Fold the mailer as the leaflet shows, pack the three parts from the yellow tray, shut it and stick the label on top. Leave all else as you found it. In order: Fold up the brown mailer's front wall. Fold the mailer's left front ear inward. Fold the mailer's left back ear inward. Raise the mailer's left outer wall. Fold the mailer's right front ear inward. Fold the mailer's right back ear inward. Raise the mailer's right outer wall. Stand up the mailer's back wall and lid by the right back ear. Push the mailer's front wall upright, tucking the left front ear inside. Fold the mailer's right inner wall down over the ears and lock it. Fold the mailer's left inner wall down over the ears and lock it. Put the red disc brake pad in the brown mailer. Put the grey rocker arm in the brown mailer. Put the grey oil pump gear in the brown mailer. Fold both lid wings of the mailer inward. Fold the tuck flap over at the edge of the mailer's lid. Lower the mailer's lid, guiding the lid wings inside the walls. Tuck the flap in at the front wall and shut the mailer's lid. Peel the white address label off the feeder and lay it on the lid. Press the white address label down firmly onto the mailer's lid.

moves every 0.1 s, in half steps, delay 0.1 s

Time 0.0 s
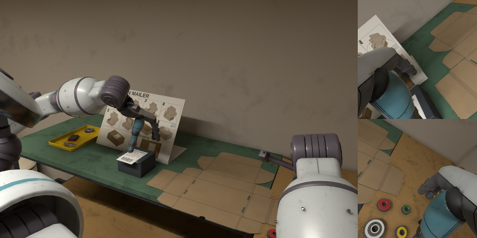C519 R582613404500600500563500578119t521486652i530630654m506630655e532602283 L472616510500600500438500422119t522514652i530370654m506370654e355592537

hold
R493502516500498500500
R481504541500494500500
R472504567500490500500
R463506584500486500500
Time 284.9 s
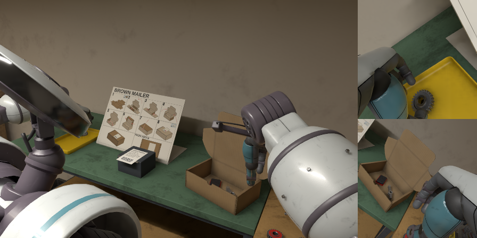C519 R552592419505599513536486592036t521530653i530586655m506586655e568581282 L380646612500600500453500412034t524479639i523404641m508446593e303603496

L500532500
L500528500
L500526500i500499500
hold
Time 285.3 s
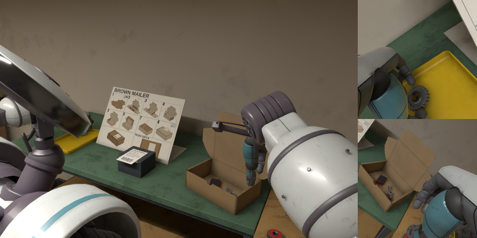C519 R552592418505599513536486592036t521530653i530586655m506586655e568581282 L379651612501600502453502412034t524479639i523405641m508446593e302604495

L501520502
hold
Li500498501
L503518503t500501501i500497501
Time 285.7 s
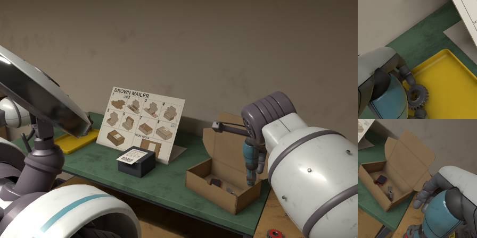C519 R552592418505599513536486592036t521530653i530586655m506586655e568581282 L379652612501600502453502412033t523479639i523406640m508446593e302604495

Lt499502501
hold
Li499496500
hold
Lt500499497i500499497
Lt501495495i501503495
Lt501492496i500499500
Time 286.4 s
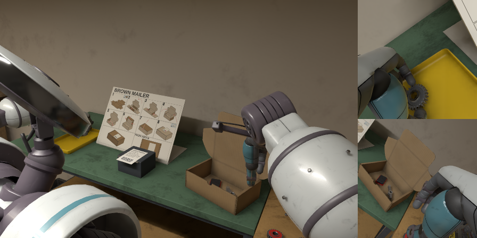C519 R552592418505599513536486592036t521530653i530586655m506586655e568581282 L379652612500600501453501412032t523478637i524406639m508446593e302604495

Lt501490498
Lt500498501i500504499m500500498
Lt501494501i502511497m500501496
Lt501490499i503516495
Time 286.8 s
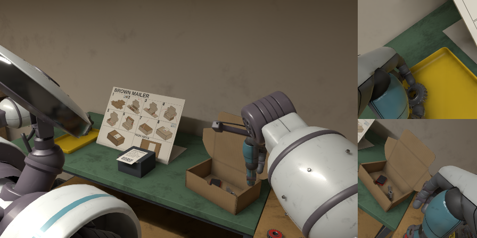C519 R552592418505599513536486592036t521530653i530586655m506586655e568581282 L379653612501600501453501412027t524473635i524407637m508446593e302604495

Lt501488498i502514496m500500496
Lt501488497i502513495m501500496
Lm501500496
Lm500500496
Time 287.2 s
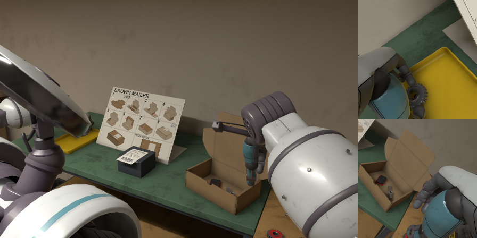C519 R552592418505599513536486592036t521530653i530586655m506586655e568581282 L380653612500600500453500412026t523474635i525410636m508446587e303605495

hold
L500498500i501512496m500500496
L498490501
L498480501m500499497
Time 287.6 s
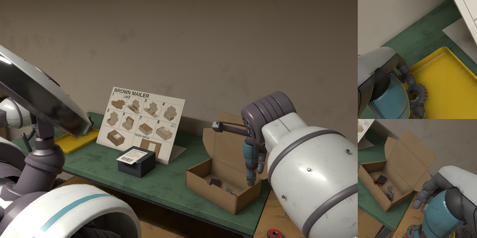C519 R552592419505599513536486592036t521530653i530586655m506586655e568581282 L380653612500600500453500412026t523474635i525410636m509446583e303605496

L499470498
L502456493
L506448488i502511496m500499499
L516452469500508500500
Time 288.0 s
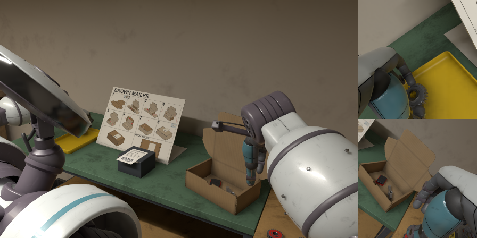C519 R552592419505599513536486592036t521530653i530586655m506586655e568581282 L379648612500600500453500412027t524475635i525410636m509445580e303604495

L527464445498516501500
L538468420500522500500
L547464403500526500500
L551460392499528498500
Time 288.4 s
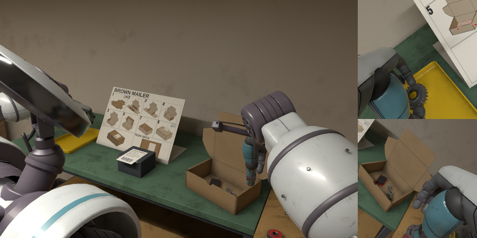C519 R552592419505599513536487592036t521530653i530586655m506586655e568581282 L385639601500600501445500417027t524475635i525410636m509444579e299600492

L555460386497530500500
L553462385497530500500
L556462385497530500500
L561464391497530500500
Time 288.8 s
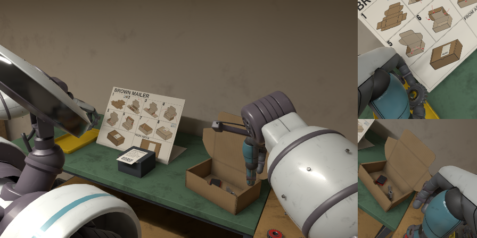C519 R552592419504599513536486592036t521530653i530586655m506586655e568581282 L396631578499600501428500430027t524475635i525410636m509444579e292595487

L574470397497532500500
L590482411496534498500e524514527
L606494425496534498500
L615498433497534500500
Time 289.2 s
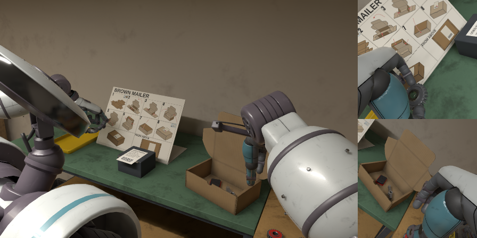C519 R552592419505599513536486592036t521530653i530586655m506586655e568581282 L411625556499600501415500448027t524475635i525410636m509444579e293595487

L618500433499534498500
L617498434499536498500
L615498433500536500500e586536559
L615498433500534500500e592530557
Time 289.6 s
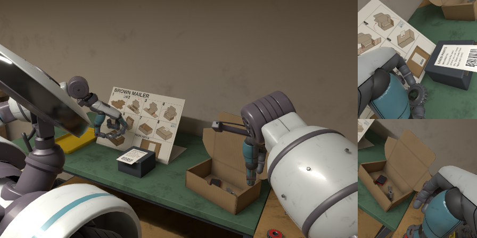C519 R552592419505599513536487592036t521530653i530586655m506586655e568581282 L432625544500600500405500468027t524475635i525410636m509444579e309604500

L615498433500532500500t501487496i501511497e604528555
L615500435499534498500e610532550
L615500435499534498500e613528545
L614500434500534500500e617526539
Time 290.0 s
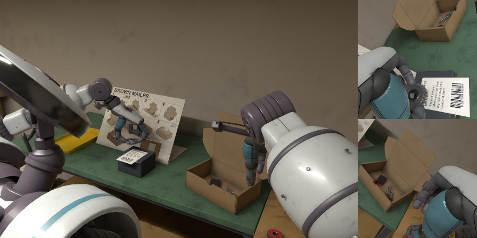C519 R552592419505599513536487592036t521530653i530586655m506586655e568581282 L460625528500600500400500496027t524474635i525410636m509444579e330610512

L614498434500534500500e623520534
L614498434499534498500e625516528
L614498434499532498500e627512521
L612500432500532500500e632512514
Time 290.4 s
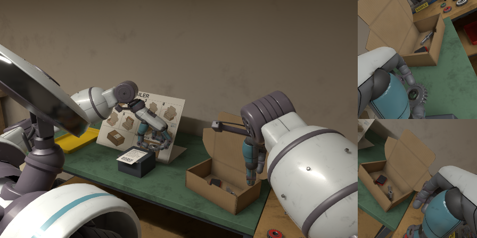C519 R552592419505599513536487592036t521530653i530586655m506586655e568581282 L481625516500600500402500518027t524474635i525410636m509444579e357614519

L612498432502534499500e633504508
L615500433500534497500e634500500
L614498434500532497500e635498492
L612498435500532500500e634496484
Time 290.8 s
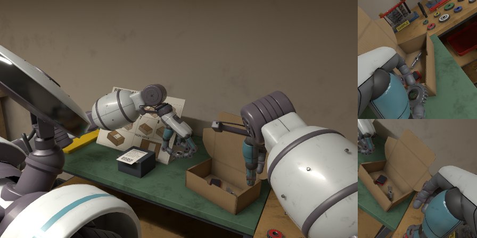C519 R552592419505599513536487592036t521530653i530586655m506586655e568581282 L508625500500600500410500544027t524474635i525410636m509444579e385616521

L609500435500532500500e629492478
L602500441500530497500
L587500448500526497500
L567506459502520499500
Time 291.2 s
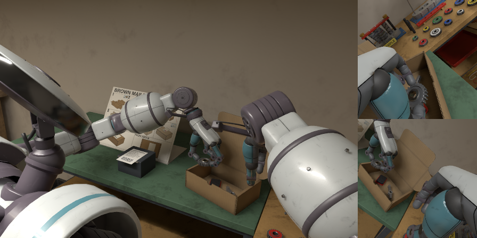C519 R552592419505599513536487592036t521530653i530586655m506586655e568581282 L531625487500600500423500564027t524474635i525410636m509444579e412614517

L550516470502514499500
L527532486500508500500
L509540495
L500528500
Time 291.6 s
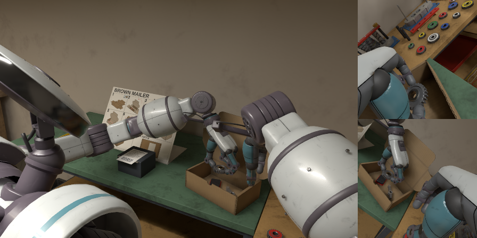C519 R552592419505599513536486592036t521530653i530586655m506586655e568581282 L543629480499600500431500573027t524474635i525410636m509444579e425615512

L497508500500500497500
L500498500e495494504
L500498500
hold
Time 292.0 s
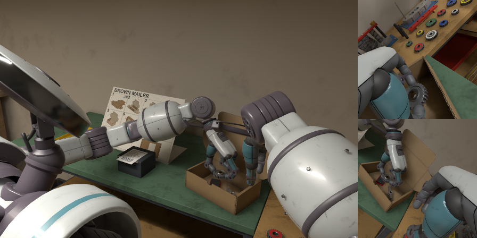C519 R552592419505599513536486592036t521530653i530586655m506586655e568581282 L543633480500600500431500573027t524474635i525410636m509444579e424617512

L498504501
L501520502
L501540502
L501556502
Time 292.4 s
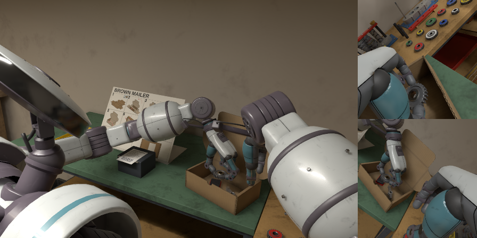C519 R552592419505599513536486592036t521530653i530586655m506586655e568581282 L543633480500600500431500573027t524474635i525410636m509444579e424618512

L501560502
L500556500
L499546498
L499534498
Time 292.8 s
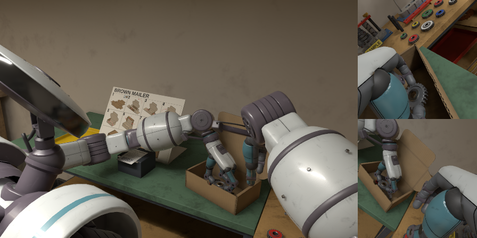C519 R552592419505599513536486592036t521530653i530586655m506586655e568581282 L543646480500600500431500573027t524474635i525410636m509444579e422625511

L500524500e494506499
L500518500
L500514500
hold
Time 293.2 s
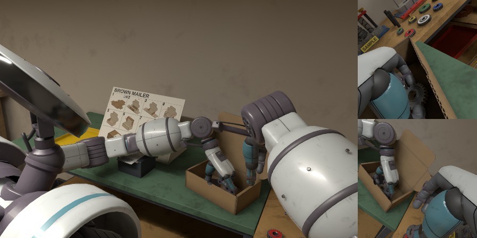C519 R552592419505599513536486592036t521530653i530586655m506586655e568581282 L543652480500600500431500573027t524474635i525410636m509444579e421627510

Lt501490498i501509498
L500496500t500497499i500503499
L500490500t500501500i500500499
Li500500499
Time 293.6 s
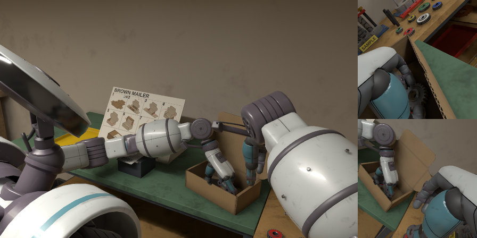C519 R552592419505599513536486592036t521530653i530586655m506586655e568581282 L543653480500600500431500573027t524474635i524409636m509444579e421628510

Li500499500
Lt500501500m500500501
Lt499504504i499495504m500501503
Li499496505m500501507
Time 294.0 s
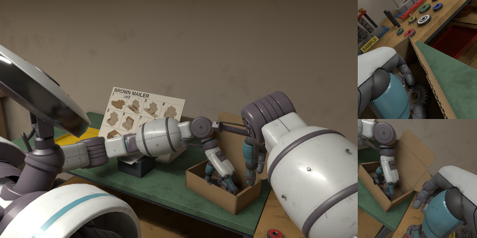C519 R552592419505599513536486592036t521530653i530586655m506586655e568581282 L543652480500600500431500573030t524476635i524408636m509445580e421627510

L500496500m500500507
L500474500m500500508
L499448498m500500506
L499428498m500500505
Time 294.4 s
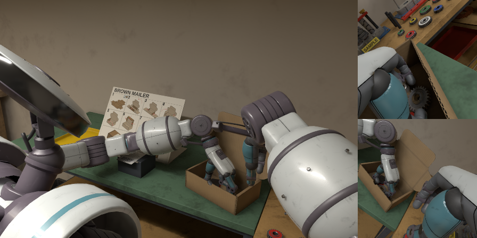C519 R552592419505599513536486592036t521530653i530586655m506586655e568581282 L543650480500600500431500573034t523479639i523404641m509445588e422627511

L499418498
L500410500e515446509
L500408500
L498406501
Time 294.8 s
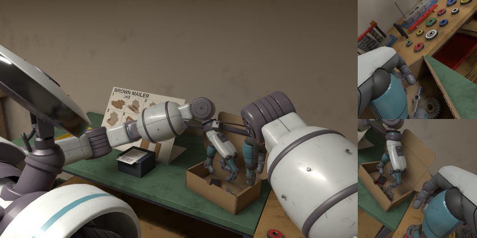C519 R552592419505599513536486592036t521530653i530586655m506586655e568581282 L543631480501600500431500573034t523479639i523404641m509445593e424618512

L500408500
L500422500
L500444497
L500472500e506476501
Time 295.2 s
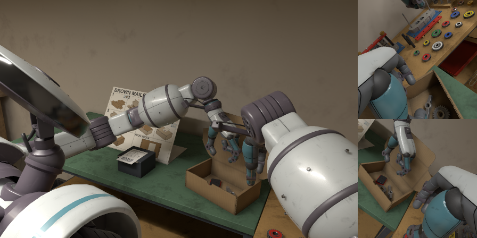C519 R552592419505599513536486592036t521530653i530586655m506586655e568581282 L543613480500600500431500573034t523479639i523404641m509445593e428608512

hold
hold
hold
hold
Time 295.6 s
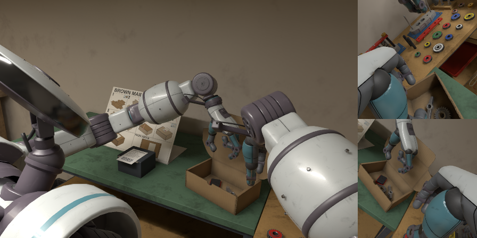C519 R552592419505599513536486592036t521530653i530586655m506586655e568581282 L543611480500600500431500573034t523479639i523404641m509445593e428605512

B503505497
B507513493
L498500504 B512522489
B514527486
B515528486
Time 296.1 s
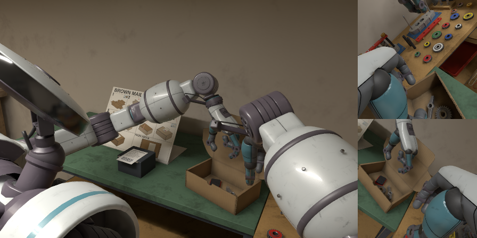C519 R551592420505599513538486592036t521530653i530586655m506586655e564581284 L543611482500600500433500574034t523479639i523404641m509445593e429605517

L500500500 B513524487
B510517491
B505508495
hold
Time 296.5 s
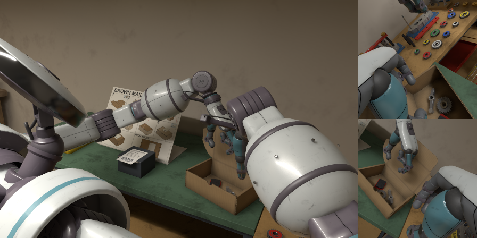C519 R548592427505599512541487590036t521530653i530586655m506586655e557581289 L542611489501600500435501576034t523479639i523404641m509445593e430605527

hold
hold
hold
hold
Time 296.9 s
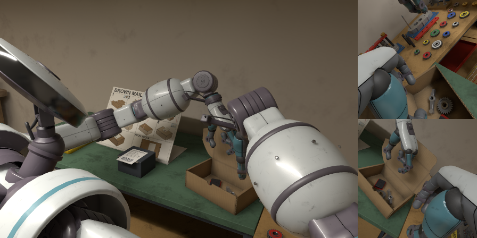C519 R549592426505599513541486590036t521530653i530586655m506586655e557581289 L543611488500600500436500576034t523479639i523404641m509445593e430605527

hold
hold
hold
Lt500501501i500499501
Lt501505506i500493507m499499509
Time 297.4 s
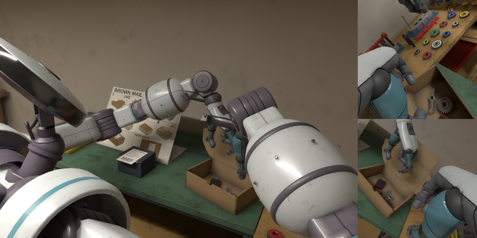C519 R549592426505599513541486590036t521530653i530586655m506586655e557581289 L543611488500600500435500576034t523479639i523404641m509445593e430605527

Lt504517512i502482512m498493532
Lt499526512i504475511m497462555
Lt499525506i506477504m497436547
Lt498517501i505487500m499443525
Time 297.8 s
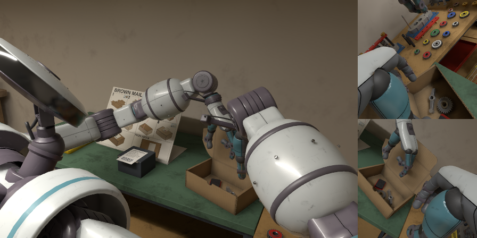C519 R549592426505599513541486590036t521530653i530586655m506586655e557581289 L543611488500600500435500576067t525497651i525383654m506436630e430605527

Lt499507499m502467504
Lt498503499m501482500
hold
hold
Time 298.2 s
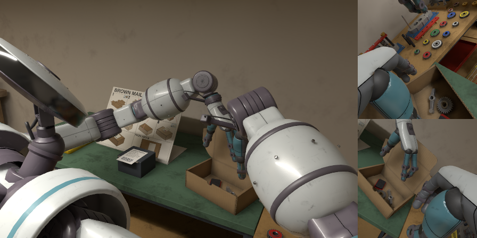C519 R549592426505599513541486590036t521530653i530586655m506586655e557581289 L543611488500600500436500576119t522513652i530370653m506375654e430605527

hold
hold
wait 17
R516500520504478499500t500497500i500503500m500502500 L496482514497506497500t500491502i500503501m500503500
R533500540507454499500t500494500i500506500m500506500 L493462529494512492500t500488502i500506501m500506500
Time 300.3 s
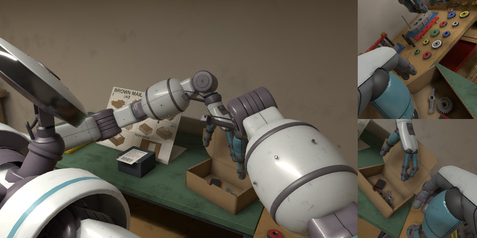C519 R549592427505599513540486591036t521530653i530586654m506586655e557581289 L543611488501600500436501577119t521514652i530370654m506370654e430605527

R543502550510444500500t500491500i500509500m500509500 L490452539491516492500t500486501i500509501m500509500
R544500552513442500500t500490500i500510500m500510500 L491454540491516492500t500488500i500509500m500510500
R544500552513442500500t500490500i500509500m500509500 L490454539491516492500t500490500i500509500m500511500
R546500550513442500500 L489452537491516492500t500490500i500510500m500511500
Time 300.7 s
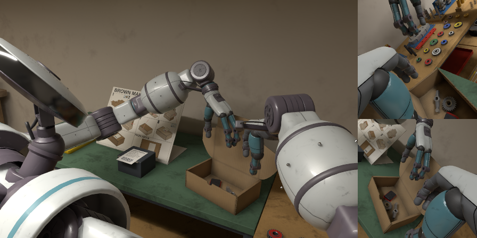C519 R556592436500598519506481598054t521521653i530595655m506596655e558580291 L541602495506600494444508582098t521498653i530381655m506379654e430603527

R546500553513444500500 L489454540492516493500i500510500m500511500
R546500553513444500500e532476572 L490458544491516492500t500495500i500510500m500510500
R546502553512442498500 L489470550490520490500t500497500i500504500m500505500
R544504554510442500500 L487484557488524489500t500497500i500504500m500505500e507490497
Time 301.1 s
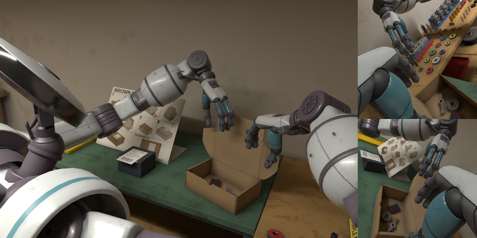C519 R566592448489596526461472587066t521515653i530601655m506601655e564574303 L539591505512598485457519588073t521488653i530395655m506395654e431600527

R544502554510442500500 L487500560487526487500t500499500i500501500m500501500e507496497
R544502554512444498500 L485512561486526486500t501492500i500506500m500503500
R542500556512444498500 L487524557486526486500t500499500i500502500
R541500554509442498500 L490532552487526487500t500496500i500503500m500503500e514496492
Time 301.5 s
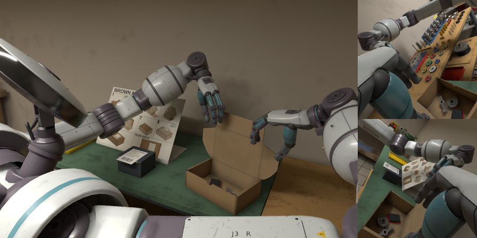C519 R575592460478594527429465561066t521515653i530601655m506601655e571570326 L536591517518594472477532592064t522483653i530399655m506398654e433600526

R541500554509442498500 L498546530492518491500t500503500i500499500m500501500e502498499
R540504553509446498500e508514653 L505556506e494516502
R528512541506458498500e502524624 L508558491i500499500m500499500e496530501
R515524529503472497500e498518584 L509548485t500501500e497530500
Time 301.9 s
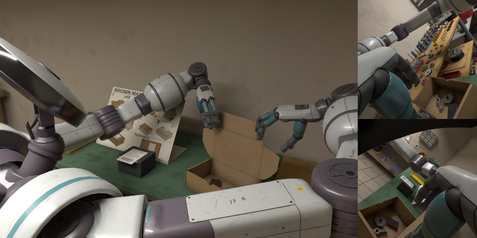C519 R582592471467591524411462525066t521515653i530601655m506601655e574569356 L536601521520592465489537592065t522484653i530399655m506399654e434601525

R501536517500486497500e499514540 L506528488e500520500
R486550511 Le498508501
R479554509 L500498497500500500500
R482546509
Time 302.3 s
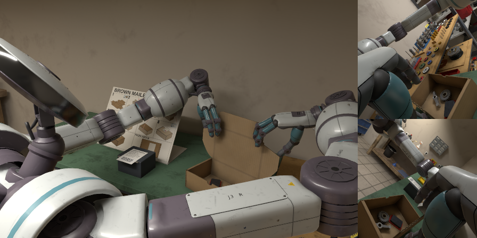C519 R582601475466592521409462516066t521515653i530601655m506601655e574574367 L537606519520592466488537592066t522485653i530399655m506399654e433606525

R489528506
R497510503
hold
hold
